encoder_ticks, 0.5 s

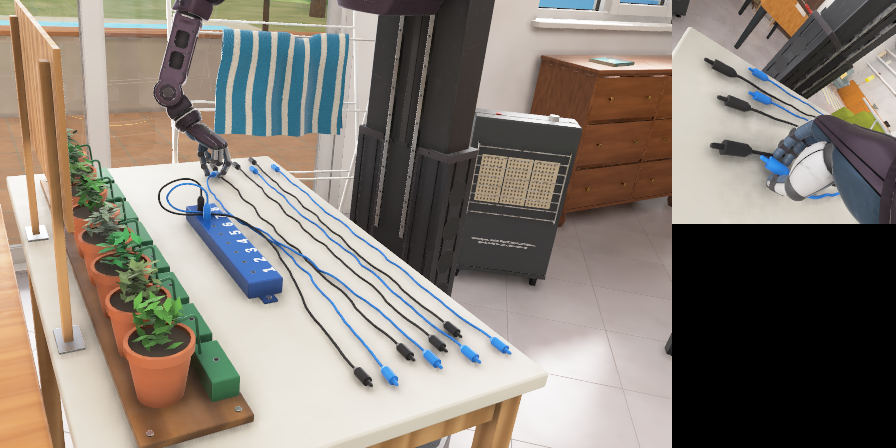R joints 36 62 -105 70 135 -51 -159, 202 -334 16, 3 11 -99, -63 77 6, 18, tips 13 24 105, 20 54 105, 5 54 105, -8 34 55, -18 33 50. Torso joints 841. Base. Camera 1025 857 536, -66 -63 -40, -72 69 9
2462,2751,851,2839,3588,1470,238,18,13,24,105,20,54,105,5,54,105,-8,34,55,-18,33,50,841,0,0,2048

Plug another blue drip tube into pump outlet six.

2461,2751,850,2838,3587,1472,239,0,13,32,103,20,50,105,5,50,104,-8,34,54,-18,33,50,841,0,0,2048
